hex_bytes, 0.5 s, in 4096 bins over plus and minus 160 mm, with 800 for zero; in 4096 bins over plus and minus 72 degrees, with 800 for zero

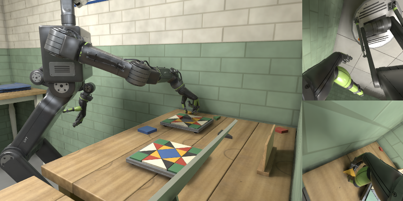R 210 298 1125, 0 100 0, 100 0 -10, 18, tips 15 30 124, 24 62 125, 6 64 125, -10 40 64, -21 39 58. L -494 380 1254, -83 46 -30, -35 -87 -36, 96, tips 15 12 123, 21 -106 124, 4 -106 125, -13 -107 122, -28 -104 102. Base. Camera 1135, 0 21 98, 100 0 0

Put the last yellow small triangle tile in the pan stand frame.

7C47EA6757FE8017A4F7B8047FA8067FE7EF7FE8007EE7FE8027FF7BB8058077CA800800800800800800000800800800800800800800800800800800800800800800800800800
